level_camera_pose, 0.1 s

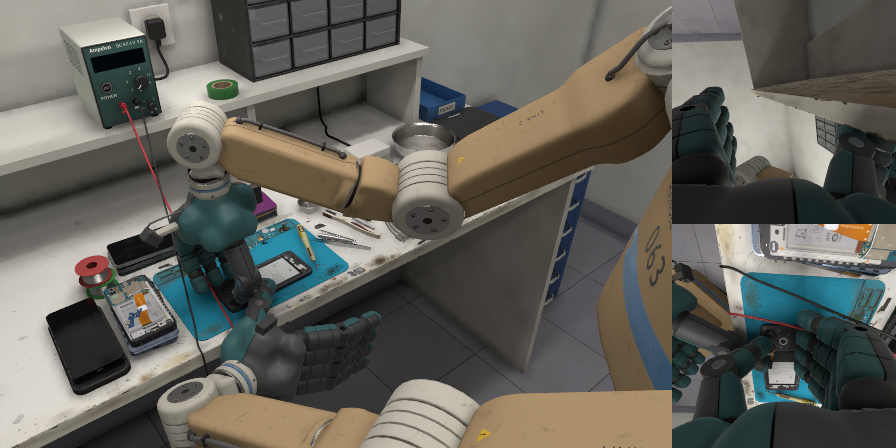R -185 599 700, 3 100 4, -63 -1 78, 35, tips 0 -32 181, 43 28 183, 14 28 183, -14 28 183, -43 28 183. L -52 628 640, 49 21 85, -84 -15 52, 156, tips 0 95 181, 43 -93 183, 14 -93 183, -14 -93 183, -43 -93 183. Camera 1398, -1 58 82, 100 2 0
R454650425503600504437499578035t500500500i500500500m500500500r500500500l500500500 L487657410549521585416485552156t500500500i500500500m500500500r500500500l500500500

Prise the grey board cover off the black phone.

R454649425502600504437498578036t500498501 L488658410550521584416489553156t500497501
